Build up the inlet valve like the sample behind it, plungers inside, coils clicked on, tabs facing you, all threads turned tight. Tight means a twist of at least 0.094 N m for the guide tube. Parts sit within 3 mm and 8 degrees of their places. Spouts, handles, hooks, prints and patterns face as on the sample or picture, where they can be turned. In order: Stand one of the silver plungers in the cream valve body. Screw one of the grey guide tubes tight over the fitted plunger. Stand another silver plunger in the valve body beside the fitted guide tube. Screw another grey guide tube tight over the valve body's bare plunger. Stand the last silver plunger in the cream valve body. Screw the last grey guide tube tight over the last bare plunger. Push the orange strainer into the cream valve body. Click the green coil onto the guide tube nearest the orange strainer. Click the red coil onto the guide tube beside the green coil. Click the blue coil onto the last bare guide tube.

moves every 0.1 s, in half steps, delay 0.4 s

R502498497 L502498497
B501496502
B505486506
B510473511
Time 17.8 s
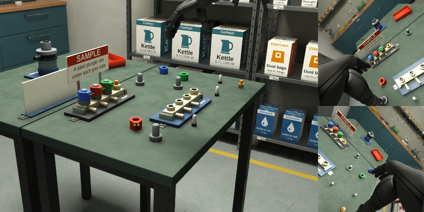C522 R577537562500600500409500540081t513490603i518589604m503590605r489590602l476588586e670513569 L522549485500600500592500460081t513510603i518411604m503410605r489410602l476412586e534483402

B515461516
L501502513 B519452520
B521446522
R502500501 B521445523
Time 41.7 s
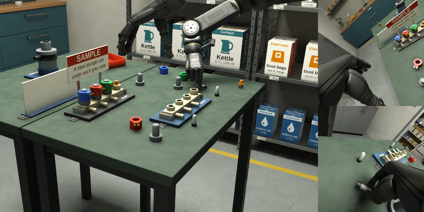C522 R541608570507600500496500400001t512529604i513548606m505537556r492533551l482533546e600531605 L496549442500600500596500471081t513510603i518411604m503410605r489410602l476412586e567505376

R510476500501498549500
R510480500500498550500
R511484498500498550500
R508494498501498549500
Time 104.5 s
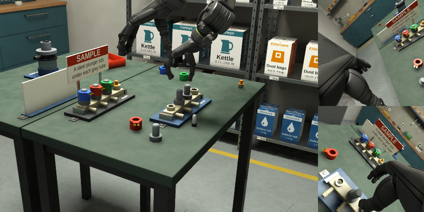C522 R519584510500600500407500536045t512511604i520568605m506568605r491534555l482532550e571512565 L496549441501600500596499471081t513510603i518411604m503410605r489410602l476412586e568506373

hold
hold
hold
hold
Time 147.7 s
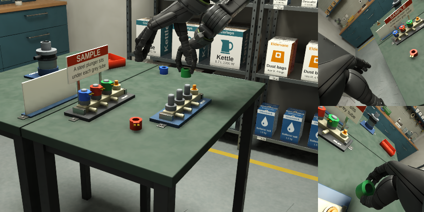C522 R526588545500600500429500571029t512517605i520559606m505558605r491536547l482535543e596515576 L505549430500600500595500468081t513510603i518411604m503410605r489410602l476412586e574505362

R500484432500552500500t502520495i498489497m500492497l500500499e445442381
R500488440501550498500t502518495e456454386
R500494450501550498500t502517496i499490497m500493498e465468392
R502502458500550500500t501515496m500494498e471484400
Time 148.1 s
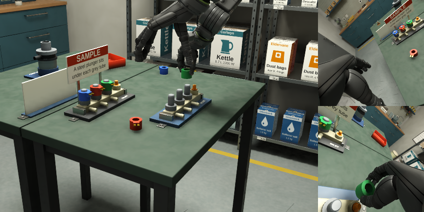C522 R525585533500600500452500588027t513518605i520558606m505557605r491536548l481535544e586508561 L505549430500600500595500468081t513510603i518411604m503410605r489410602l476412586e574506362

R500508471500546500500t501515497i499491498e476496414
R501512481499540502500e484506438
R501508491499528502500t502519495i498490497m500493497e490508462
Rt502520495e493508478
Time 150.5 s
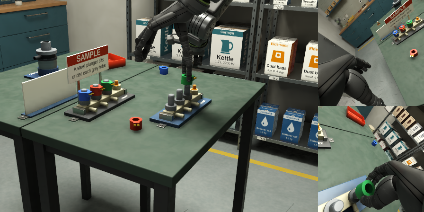C522 R525587522500600501496499600027t512518604i521558606m505558605r492536547l481535543e578501536 L505549430500600500595500468081t513510603i518411604m503410605r489410602l476412586e574506362

R503520502t502521495
R503526502
R503532502
R503534502t502518495i498489497m500493497e493540500
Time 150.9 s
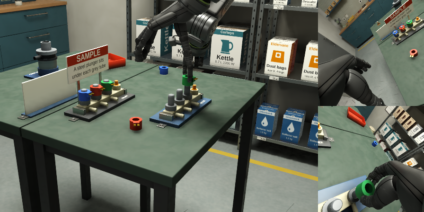C522 R526588523499600501494499600027t513518604i521558606m505558605r492536547l481535543e578502537 L506549430500600500595500468081t513510603i518411604m503410605r489410602l476412586e574506362

R503534502t502516496i498491498m500494498
R503526502t502514497i498492498m500495498
R503520502t502515497
R503516502t501519496i499490498m500494498
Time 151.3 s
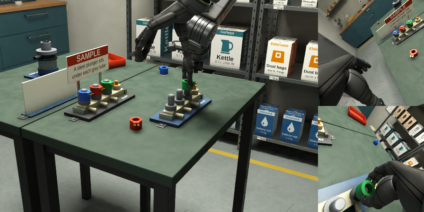C522 R526593523499600501494499600027t513518605i521558606m505557605r492536547l481535543e577506537 L505549429500600500595500468081t513510603i518411604m503410605r489410602l476412586e574506362

R503520502t502522494i499489497m500493498
R503522502t502524493i499488496m499492497
R503524502i498488497m499492498
Rt502526492i498487496m499490496
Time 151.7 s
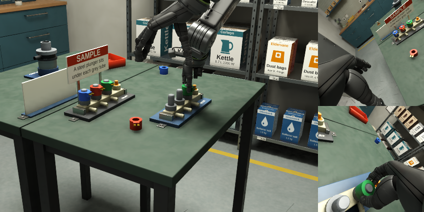C522 R526596523499600501494499600028t513517605i520558606m505557605r492536547l481535543e577509538 L506549429500600500595500468081t513510603i518411604m503410605r489410602l476412586e574506362

Rt503533488i497483495m500487495
Rt503534488m500486495
Rt504535487i497482495
Rt503534487
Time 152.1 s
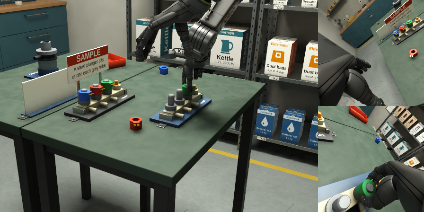C522 R526597523499600501494499600027t513518604i520558605m505556604r492536547l481535543e577511537 L506549429500600500595500468081t513510603i518411604m503410605r489410602l476412586e574506362

Rt503532489i498484496m500488496
R503520502t502527492i499486496m500490497
R503524502t502524494i499488497m500491498
R503526502t502519496i499491498m500494499
Rt501515497i499493498m500496499
Rt502512498i499494499m500497500e498518499
Rt502514498
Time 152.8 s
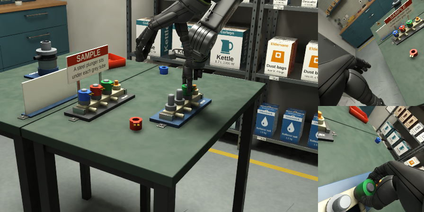C522 R526597523499600501494499600026t512517604i520557605m505556604r492536547l481535543e577511537 L506549429500600500595500468081t513510603i518411604m503410605r489410602l476412586e574506362

Rt503520496i498491498m500493499
Rt504527492i498486496m500489496
Rt504526492i498487496m500490496
R502506501t502513497i499494498m500495498
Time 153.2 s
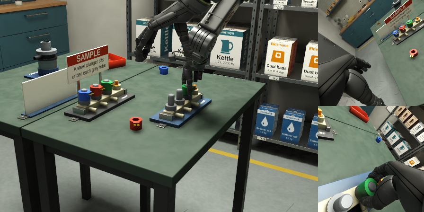C522 R526598523499600501494499600027t511517604i521557605m505556604r492536547l481535543e577512537 L506549430500600500595500468081t513510603i518411604m503410605r489410602l476412586e574505362

R502500501t500499500i500501500m500501500
R502498501t500499500
R503496499t500498500i500502500m500502500
Rt500498500i500502500m500503500
R501496498t500498500i500503500m500503500
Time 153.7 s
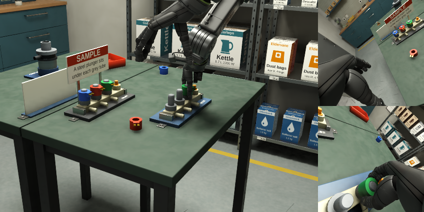C522 R526599523499600501494499600028t511516604i521558605m505556604r492536547l481535543e577513538 L506549430500600500595500468081t513510603i518411604m503410605r489410602l476412586e574505362

R501498498t501495500i500508500m500508500r500500502l501499503
Rt502497500i499507500m500507501r500499503
R501490498t502499500r500498506l501498505
R501476498l500500503e502478494
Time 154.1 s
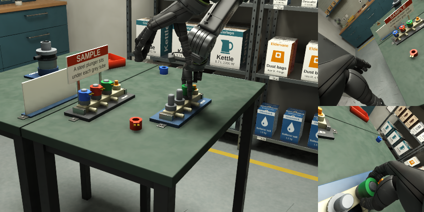C522 R526599523499600501494499600033t511514604i521560605m505559604r492536547l481535543e577512538 L505549430500600500595500468081t513510603i518411604m503410605r489410602l476412586e574506362

R501460498m500501500r500500503l500500503e502468494
R503452499r500500502l500500501e503458492
R502456501499500497500r500500502l500500501e503466495
R503470502l500500501
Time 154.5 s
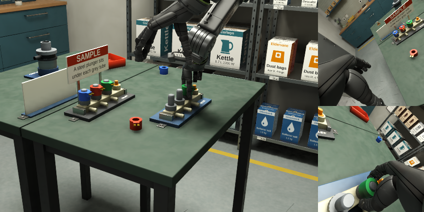C522 R525598522499600501494499600043t512511604i520567605m505566605r492534552l482533547e577511537 L505549430500600500595500468081t513510603i518411604m503410605r489410602l476412586e574506362

hold
R503494502500500500500r500500501
hold
hold
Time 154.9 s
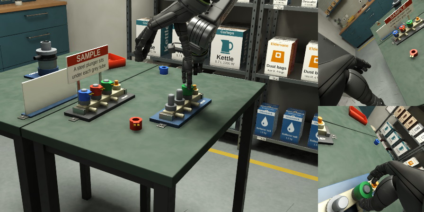C522 R525591522500600500494500600043t513512604i520567605m505566605r492534555l482534549e577505537 L506549430500600500595500468081t513510603i518411604m503410605r489410602l476412586e574506362

hold
R502500501t500505500i500495500m500495500l501499501
R501500503i500490500
R501502503t500505500i500495500m500495500
Rt500504500i500495500m500495500
R503506502t500504500i500497500m500495500
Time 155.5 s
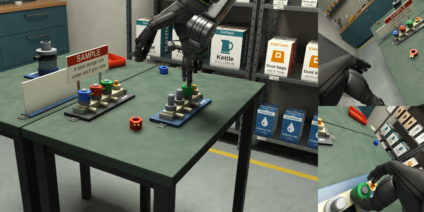C522 R525590522500600501494499600042t513512604i520567605m505566605r492534555l482534549e577505537 L506549430500600500595500468081t513510603i518411604m503410605r489410602l476412586e574505362

R503510502t500504500
R503512502t500501500i500499500m500499500
R502512501t501511498i499495499m500495499r500500499l500500499
R502514501t500502500i501500500m500499500l500501500
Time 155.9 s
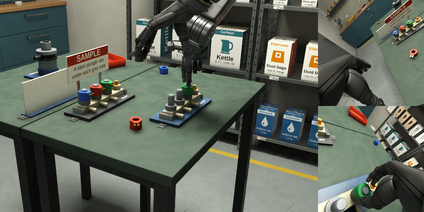C522 R525591522500600501494500600030t513517604i520559605m505560605r492534556l482533550e577505537 L505549430500600500595500468081t513510603i518411604m503410605r489410602l476412586e574505362

R503516499t500506499i500497499m500497499
R503522499t500505499r500500499l500500499e499524502
R502524501r500500498l500500498e499524502
R503524502m500496499e499522502
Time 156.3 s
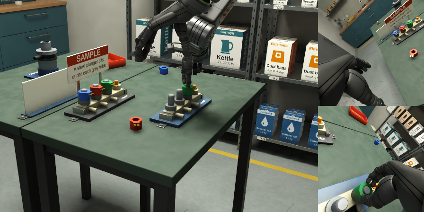C522 R525592522500600501494499600022t513522604i519556605m505557605r492534555l482533550e577506536 L506549430500600500595500468081t513510603i518411604m503410605r489410602l476412586e574505362

Rr500500498l500500498e498518499
hold
Rr500501499
hold
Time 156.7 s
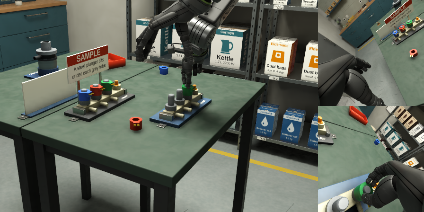C522 R525593522500600501494499600022t512522604i520556604m505557604r492534554l482533548e577508537 L506549429500600500595500468081t513510603i518411604m503410605r489410602l476412586e574505362

hold
R502506501t501504500i500499500m500497500
R502490501t501500500i500502500m500501500r500500502l500500501e502486494
R502480501t500495501i500506501m500504501r500499503e502480494
R503472499500500500500t500494501i500507501m500506501e503472492
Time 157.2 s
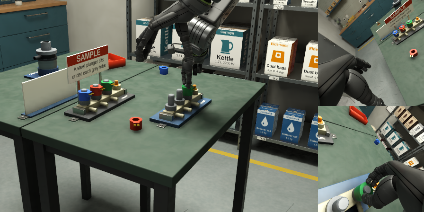C522 R525593522500600500494500600022t512522603i520556604m505557605r492535552l482533547e577508537 L506549429500600500595500468081t513510603i518411604m503410605r489410602l476412586e573505362

R506474499t500494501r500500502l500500501
Rr500500501l500500501
Rl500500501
Rl500500501
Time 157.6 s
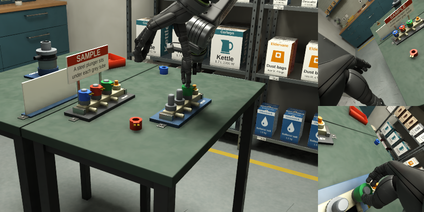C522 R525591523500600500494500600029t512519604i520560605m505560605r492534554l482533548e577506537 L505549430500600500595500468081t513510603i518411604m503410605r489410602l476412586e574506362

hold
Rl501500501
R503496502
R503484502
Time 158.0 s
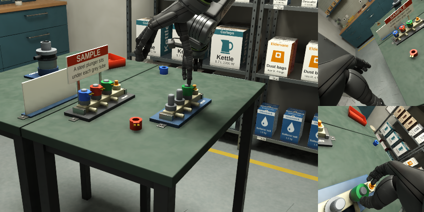C522 R525589522500600500494500600034t512516605i520563605m505563606r492534555l482533549e577504537 L506549430500600500595500468081t513510603i518411604m503410605r489410602l476412586e574506362

R503472502
R503466502e504476498
R503468499e504474493
R503478499
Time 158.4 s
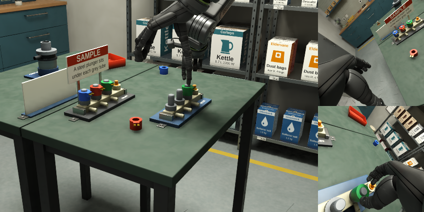C522 R525589522500600500494500600034t512516605i520563605m505563606r492534555l482533550e577503537 L506549430500600500595500468081t513510603i518411604m503410605r489410602l476412586e574506362

hold
hold
hold
hold
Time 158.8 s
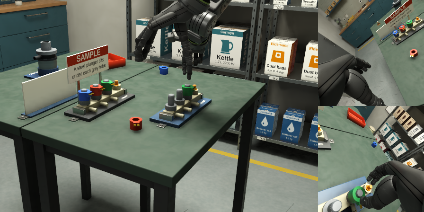C522 R525584522500600500494500600034t512516605i520563605m505563606r492534555l482533550e578499537 L506549430500600500595500468081t513510603i518411604m503410605r489410602l476412586e574506362

B503503504
B512510515
B524521531
B534531545
B540537553
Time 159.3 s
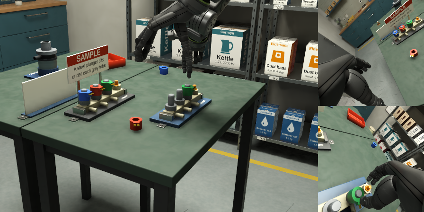C522 R525583522500600500494500600034t512516605i520563605m505563606r492534555l482533550e578499536 L505549430500600500595500468081t513510603i518411604m503410605r489410602l476412586e574506361

B542538555
B538535551
B530528541
B519518527
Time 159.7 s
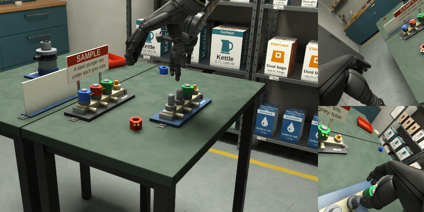C522 R508583505500600500484500599034t512516605i520563605m505563606r492534555l482533550e555499520 L497548411500600499597500478081t513510603i518411604m503410605r489410602l476412586e571506346

hold
hold
hold
hold
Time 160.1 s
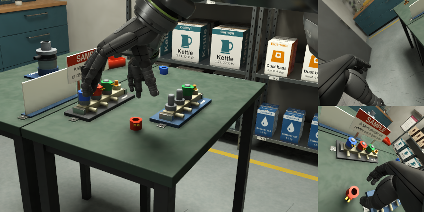C522 R485584474500600501471500596035t512516605i520563605m505563606r492534555l482533550e533498501 L487550380501600501600499491081t513510603i518411604m503410605r489410602l476412586e571506330

hold
hold
hold
hold
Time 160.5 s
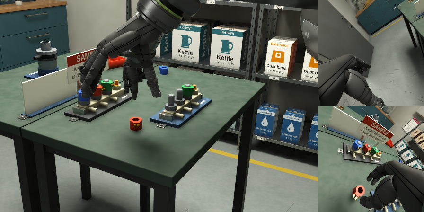C522 R486583475500600500470500596035t512516605i520563605m505563606r492534555l482533550e533499500 L489548380500600500600500492081t513510603i518411604m503410605r489410602l476412586e571506330

hold
hold
hold
hold
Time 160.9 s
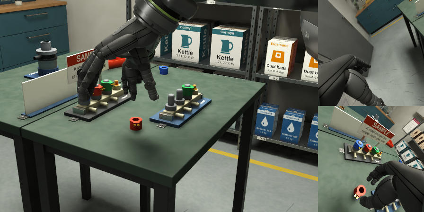C522 R485584473500600500470500595035t512516605i520563605m505563606r492534555l482533550e533499500 L488549378500600500600500492081t513510603i518411604m503410605r489410602l476412586e571506329

R503506507500490500500t500497500i500503500m500503500e497510512
R505514513500478500500t500491500i500509500m500509500e496510527
R507524519500466500500t500488500i500512500m500512500
R507532522500458500500
